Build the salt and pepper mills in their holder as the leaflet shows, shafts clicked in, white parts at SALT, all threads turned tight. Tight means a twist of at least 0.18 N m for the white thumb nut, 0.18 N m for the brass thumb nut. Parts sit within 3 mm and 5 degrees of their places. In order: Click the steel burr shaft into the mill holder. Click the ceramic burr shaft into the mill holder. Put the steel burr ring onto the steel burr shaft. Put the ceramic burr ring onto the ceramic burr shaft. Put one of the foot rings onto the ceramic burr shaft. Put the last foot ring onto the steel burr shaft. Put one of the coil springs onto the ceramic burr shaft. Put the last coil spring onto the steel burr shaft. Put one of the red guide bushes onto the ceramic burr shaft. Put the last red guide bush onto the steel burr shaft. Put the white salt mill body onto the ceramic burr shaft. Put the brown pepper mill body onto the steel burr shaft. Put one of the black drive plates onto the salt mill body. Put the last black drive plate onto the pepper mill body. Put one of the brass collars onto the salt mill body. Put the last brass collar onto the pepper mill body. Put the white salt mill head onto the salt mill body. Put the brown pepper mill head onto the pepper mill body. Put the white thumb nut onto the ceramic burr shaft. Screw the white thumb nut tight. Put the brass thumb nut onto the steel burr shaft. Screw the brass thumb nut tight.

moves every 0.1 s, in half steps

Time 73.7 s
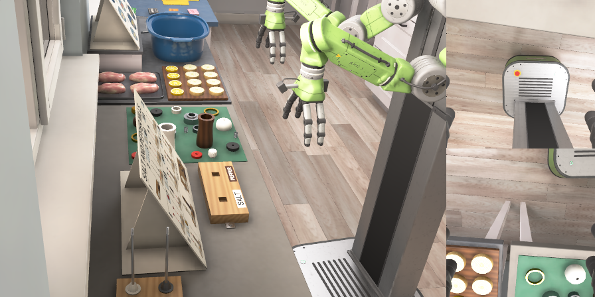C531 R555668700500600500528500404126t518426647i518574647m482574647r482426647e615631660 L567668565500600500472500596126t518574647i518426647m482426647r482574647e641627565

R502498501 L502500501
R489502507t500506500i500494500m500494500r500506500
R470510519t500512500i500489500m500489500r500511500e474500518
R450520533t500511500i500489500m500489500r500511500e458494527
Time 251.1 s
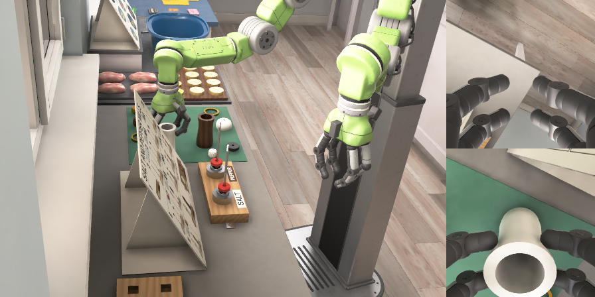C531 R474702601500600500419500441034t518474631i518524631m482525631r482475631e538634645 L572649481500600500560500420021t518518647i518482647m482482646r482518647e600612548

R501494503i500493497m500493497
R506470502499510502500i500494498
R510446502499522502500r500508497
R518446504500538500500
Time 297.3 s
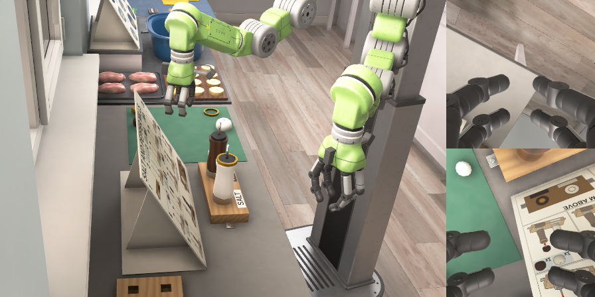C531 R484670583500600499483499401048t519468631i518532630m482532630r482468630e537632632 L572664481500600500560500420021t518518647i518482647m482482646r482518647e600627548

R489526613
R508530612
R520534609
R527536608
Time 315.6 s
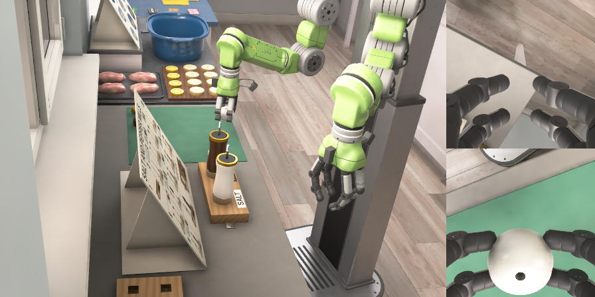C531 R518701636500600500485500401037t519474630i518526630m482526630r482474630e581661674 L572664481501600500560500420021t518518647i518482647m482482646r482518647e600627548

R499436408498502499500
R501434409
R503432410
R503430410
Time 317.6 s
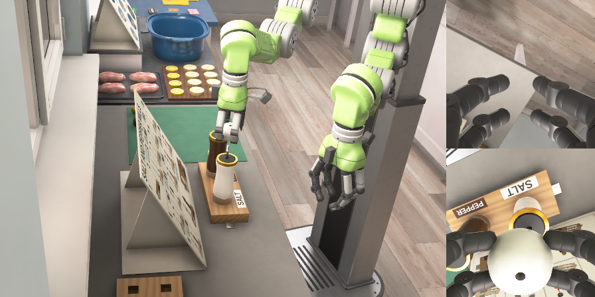C531 R518667542500600502482502402037t519474630i518526630m482526630r482474630e549623610 L572664481500600500560500420021t518518647i518482647m482482646r482518647e600627548

Re502468505
R499502502
hold
Re503466510
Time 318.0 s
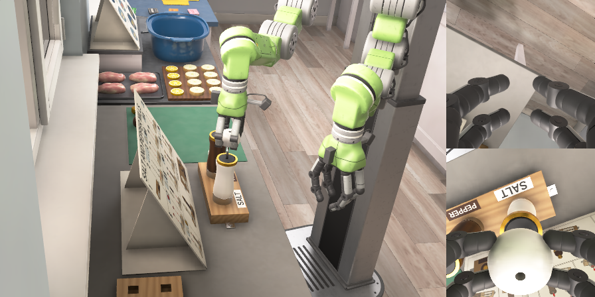C531 R518669541500600501482501402037t519474630i518526630m482526630r482474630e549624609 L572664481501600500560500420021t518518647i518482647m482482646r482518647e600627548

hold
R499500502
R499506502
R499512502498500499500
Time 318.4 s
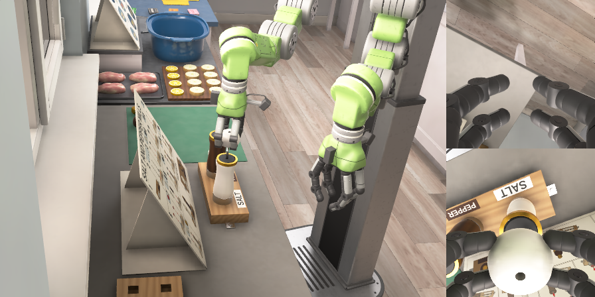C531 R518670541500600501482501402037t519474630i518526630m482526630r482474630e548624609 L572664481501600500560500420021t518518647i518482647m482482646r482518647e600627548

R501518503
R501522504
R502528505
R501536504499500502500
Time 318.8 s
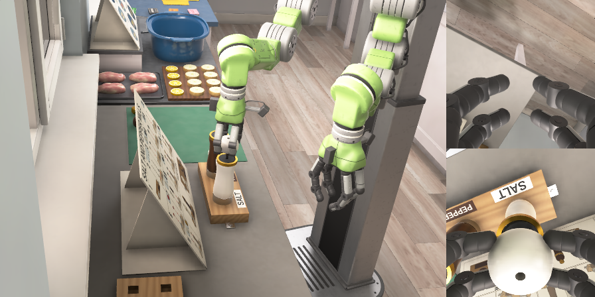C531 R517675541501600500482500402037t519474630i518526630m482526630r482474630e549626610 L572664481501600500560500420021t518518647i518482647m482482646r482518647e600627548

R503534503
R501526503
R501512503
hold
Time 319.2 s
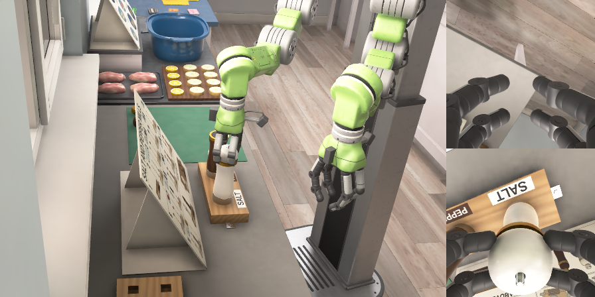C531 R517681541500600500482500402037t519474630i518526630m482526630r482474630e549628611 L572664481501600500560500420021t518518647i518482647m482482646r482518647e600627548

hold
R501498504
hold
R501498504
R501496504
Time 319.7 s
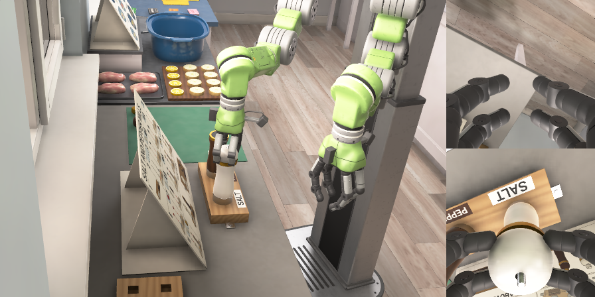C531 R517681541500600500482500402037t519474630i518526630m482526630r482474630e549629611 L572664481501600500560500420021t518518647i518482647m482482646r482518647e600627548

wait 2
Ri500493498m500494498
Rt500502499i500497499m500497499r500504499
Rt500499500i500500501m500499500r500500501
Ri500501500m500501500r500499500
R501494504t500498500i500501500m500502500r500498500
R501472504t500498500i500502500m500502500r500498500
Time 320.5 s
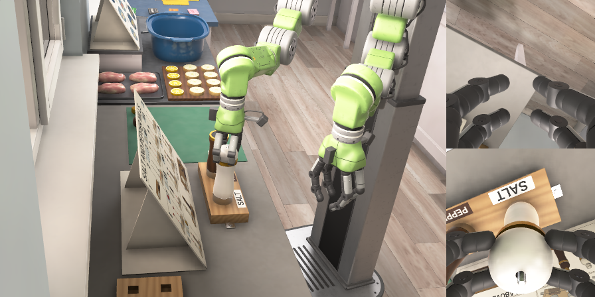C531 R517680541500600500482500402040t519472630i518528631m482528630r482472631e549629611 L572664481501600500560500420021t518518647i518482647m482482646r482518647e600627548

R500444506t500496500i500503500m500503500r500497500
R487430525500502500500i500503499m500503499r500497499
R471432551i500503500m500503500r500497500
R456450573501504498500
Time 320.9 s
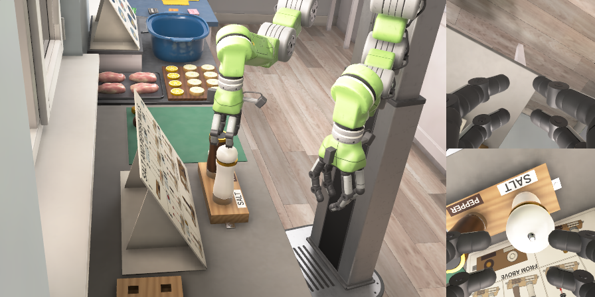C531 R514668546500600499481499402047t519468630i518531630m482531630r482469630e547627613 L572664481500600500560500420021t518518647i518482647m482482646r482518647e600627548

R445470586501506498500
R441488593503506499500
R441496593502506501500
R442504594502506501500
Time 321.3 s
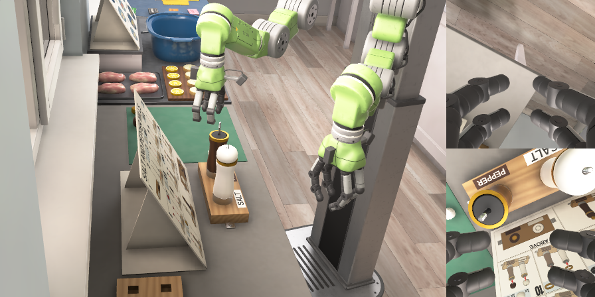C531 R502664564500600498477498403048t519468630i518532631m482532630r482469631e544629624 L572664481501600500560500420021t518518647i518482647m482482646r482518647e600627548

R443510592503506499500
R443520592503506499500
R443528592502506501500
R445536588502506501500
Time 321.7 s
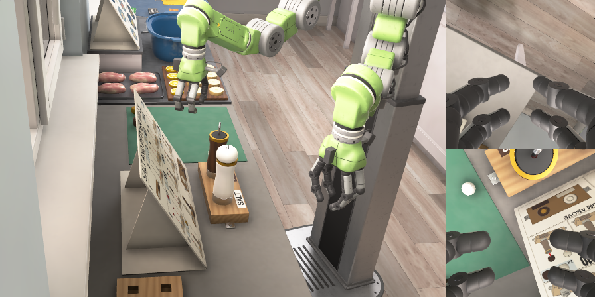C531 R490668583500600499473499404048t519468630i518532631m482532630r482469631e541633635 L572664481500600500560500420021t518518647i518482647m482482646r482518647e600627548

R446542585502506501500
R448548583502506501500
R449550582502506501500
R449550582
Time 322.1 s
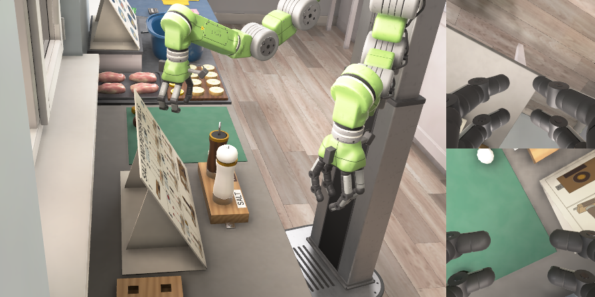C531 R479678600500600500469500405048t519468630i518532631m482532630r482469631e538639644 L572664481500600500560500420021t518518647i518482647m482482646r482518647e600627548

R449550582500504500500
R451550582500506500500
R451550582501506503500
R449550582501506503500
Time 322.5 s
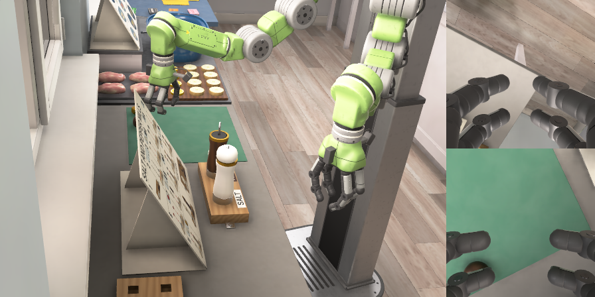C531 R468689617501600500466500406048t519468630i518532631m482532630r482469631e535644651 L572664481500600500560500420021t518518647i518482647m482482646r482518647e600627548

R450550580499506502500
R450548580499504502500
R450550580501504503500
R450550580501506503500
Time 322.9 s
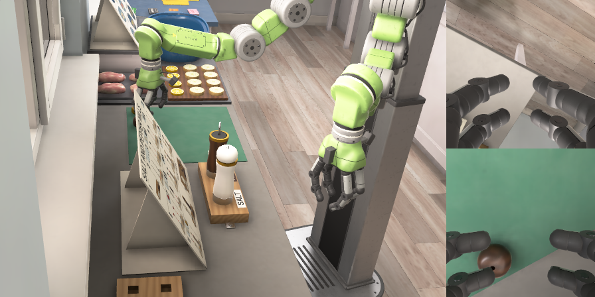C531 R457700634501600500462500407048t519468630i518532631m482532630r482469631e530645657 L572664481500600500560500420021t518518647i518482647m482482646r482518647e600627548

R453548577499506502500
R462538563499504502500
R473526545
R487512525
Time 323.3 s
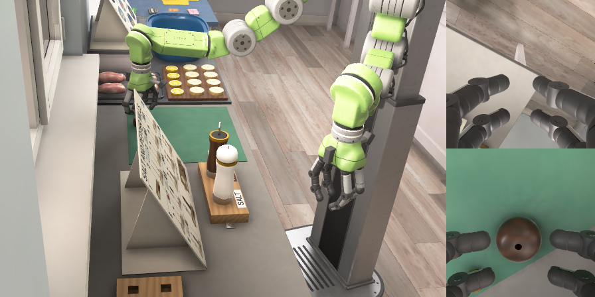C531 R449708647501600499460500408048t519468630i518532631m482532630r482469631e525643662 L572664481501600500560500420021t518518647i518482647m482482646r482518647e600627548

R497502509
hold
hold
hold
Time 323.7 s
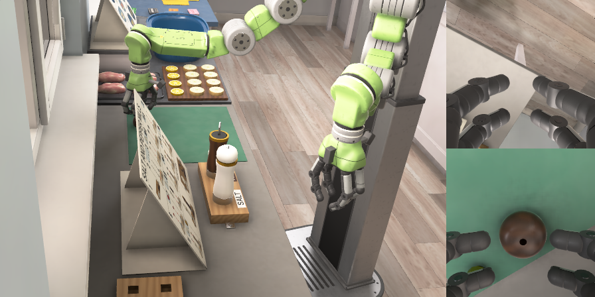C531 R448709648500600500460500408048t519468630i518532631m482532630r482469631e524643662 L572664481500600500560500420021t518518647i518482647m482482646r482518647e600627548

R502500501500502500500
R503500499
R501498498500500500500
hold
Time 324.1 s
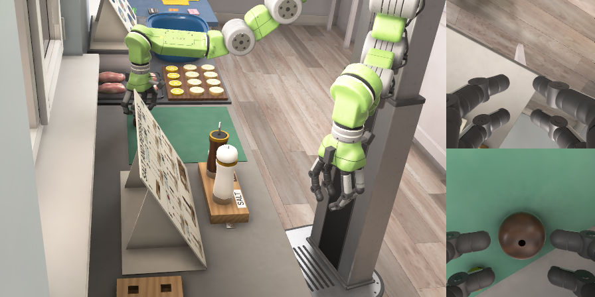C531 R448709648500600500459500409048t519468630i518532631m482532630r482469631e524643662 L572664481501600500560500420021t518518647i518482647m482482646r482518647e600627548

R502498501
hold
R502504501
R504526499
R507548498
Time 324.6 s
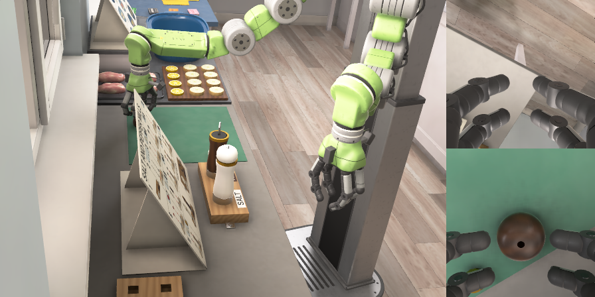C531 R449711647500600500459500409048t519468630i518532631m482532630r482469631e524643662 L572664481501600500560500420021t518518647i518482647m482482646r482518647e600627548

R505552498
R503540499
R502520501
hold
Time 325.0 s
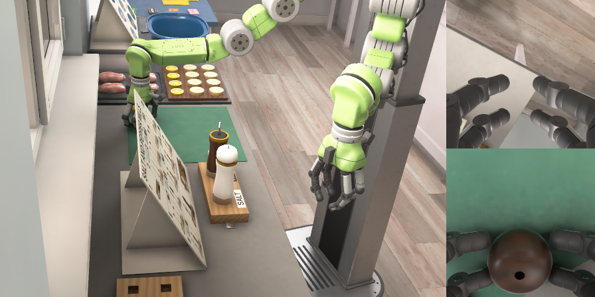C531 R449720647500600500459500409048t519468630i518532631m482532630r482469631e524643661 L572664481501600500560500420021t518518647i518482647m482482646r482518647e600627548

hold
hold
hold
Rt500505500i500494500m500495500r500506500
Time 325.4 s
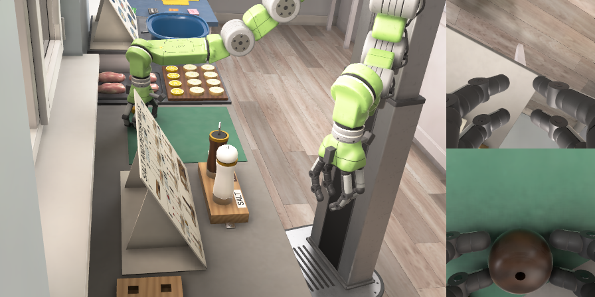C531 R449720647500600500459500409048t519468630i518532631m482532630r482469631e524643662 L572664481501600500560500420021t518518647i518482647m482482646r482518647e600627548

Rt500510500i500489500m500489500r500511500
Rt500512500i500488500m500488500r500512500
Rt500504500i500500499m500498500r500501499
Rt500500499i500497498m500497498r500503498
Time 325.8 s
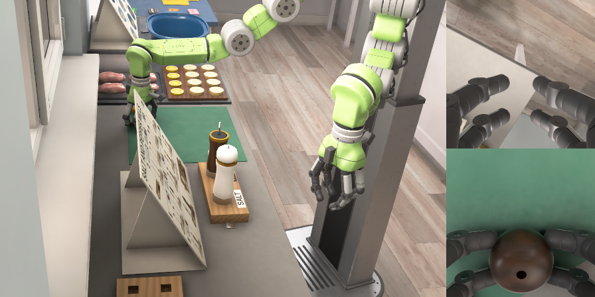C531 R449720647500600500459500409037t519474632i518527632m482527632r482473632e524643662 L572664481501600500560500420021t518518647i518482647m482482646r482518647e600627548

Rt500502497i500493496m500493496r500507496
Rt500504498i500490496m500491496r500509496
Rt500504498
R504486499i500492497
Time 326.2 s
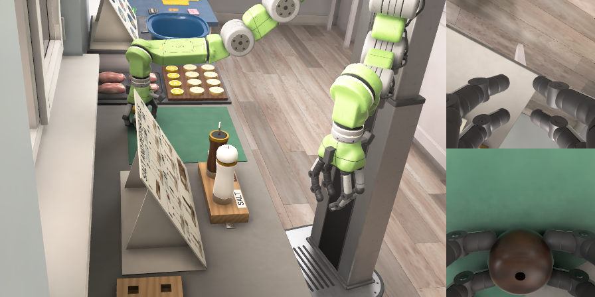C531 R449720647500600500459500409037t519474630i518526630m482527630r482473630e524643662 L572664481501600500560500420021t518518647i518482647m482482646r482518647e600627548

R508462496i500493497
R518442481500498500500
R536430460500496500500
R551426442500494500500
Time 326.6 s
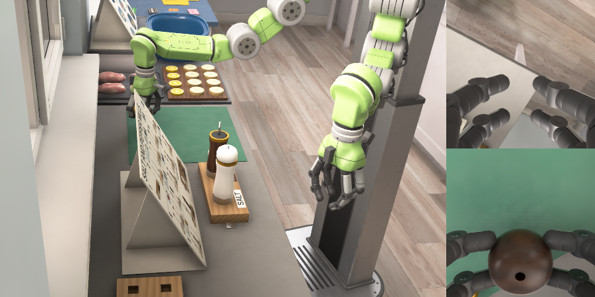C531 R453709643499600500461499408037t519474630i518526630m482527630r482473630e529645660 L572664481501600500560500420021t518518647i518482647m482482646r482518647e600627548

R559430432501494498500
R562434429501494498500
R562436429501494498500
R562436429501494498500
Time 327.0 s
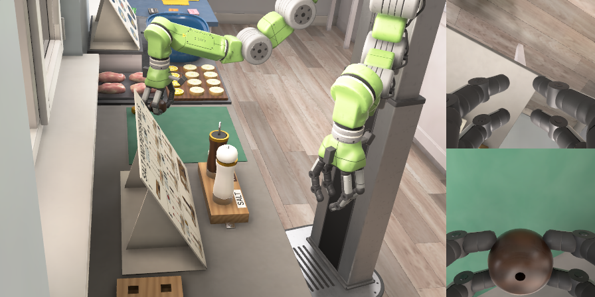C531 R467694626499600500465500406037t519474630i518526630m482527630r482473630e536647656 L572664481501600500560500420021t518518647i518482647m482482646r482518647e600627548

R562436429499492497500
R562436429499492497500
R562436429499494497500
R563438427501494498500
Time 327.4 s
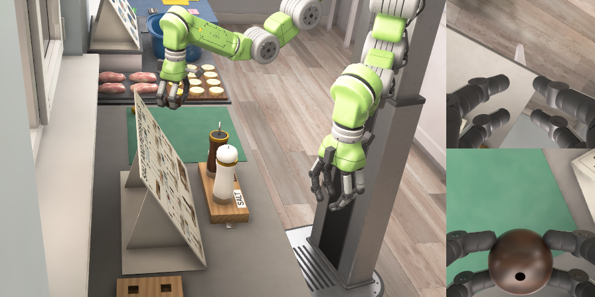C531 R479680611499600500470499405037t519474630i518526630m482527630r482473630e541644651 L572664481501600500560500420021t518518647i518482647m482482646r482518647e600627548

R563440427501492498500
R565446426501492498500
R568452423499492497500
R569460421499494497500
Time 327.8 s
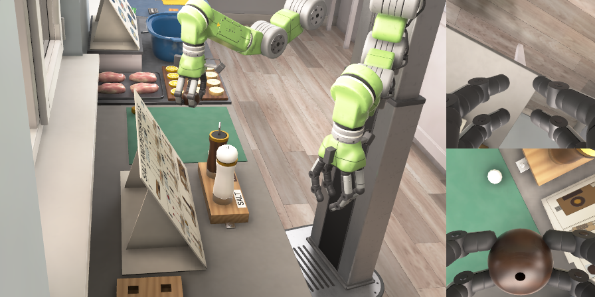C531 R493670594499600500475500403037t519474630i518526630m482527630r482473630e545637644 L572664481501600500560500420021t518518647i518482647m482482646r482518647e600627548

R570466419499492497500
R568474423500492500500
R561484431500494500500
R550490444498496499500
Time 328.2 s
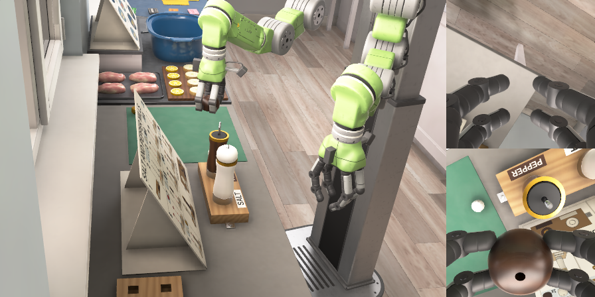C531 R506665578499600501480501402037t519474630i518526630m482527630r482473630e549631636 L572664481501600500560500420021t518518647i518482647m482482646r482518647e600627548

R538498459498496499500
R530508470498496499500
R526520475
R519522482498498499500
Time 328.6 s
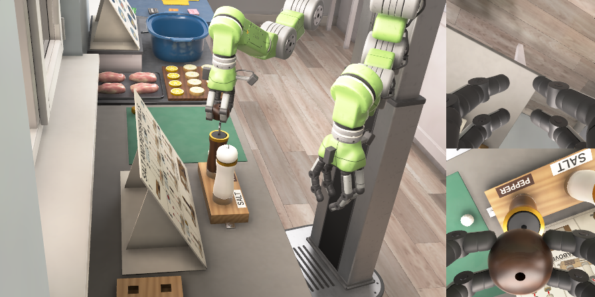C531 R512668571500600501482501402037t519474630i518526630m482527630r482473630e551632632 L572664481501600500560500420021t518518647i518482647m482482646r482518647e600627548

hold
hold
hold
hold
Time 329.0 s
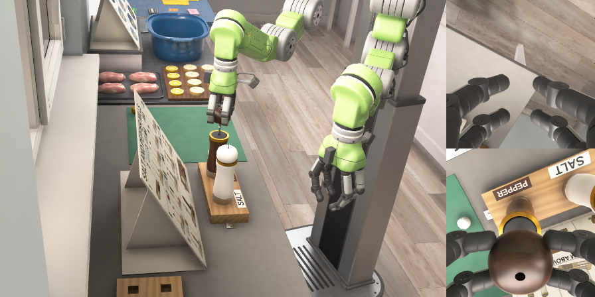C531 R512669570500600500482500402037t519474630i518526630m482527630r482473630e551634631 L572664481501600500560500420021t518518647i518482647m482482646r482518647e600627548

hold
hold
R502498505
hold
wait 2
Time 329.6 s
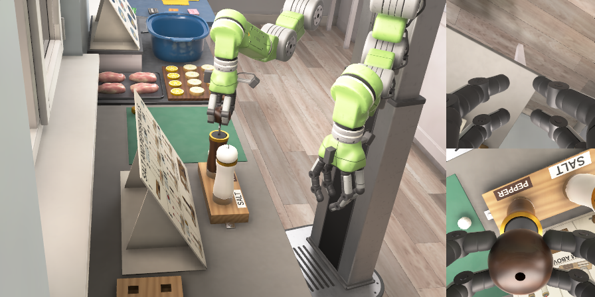C531 R513669571500600500482500402037t519474630i518526630m482527630r482473630e551634632 L572664481501600500560500420021t518518647i518482647m482482646r482518647e600627548

R499506502
R499514502
R501518503
R501520503e499508502
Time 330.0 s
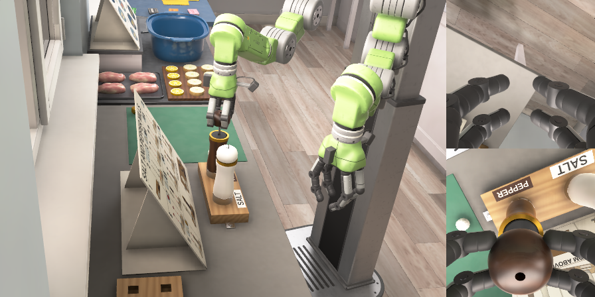C531 R512672570500600500482500402037t519474630i518526630m482527630r482473630e551636632 L572664481501600500560500420021t518518647i518482647m482482646r482518647e600627548

R501528504e501508504
R502534505e504510508
R503534503
R503528503
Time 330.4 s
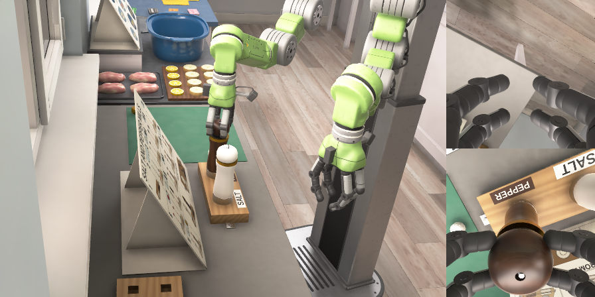C531 R512679571500600500482500402037t519474630i518526630m482527630r482473630e552638633 L572664481500600500560500420021t518518647i518482647m482482646r482518647e600627548

R501514503
R501504503
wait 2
Ri500495499m500495499r500506498
R501498504500498500500t500501500i500498500m500498500r500502500
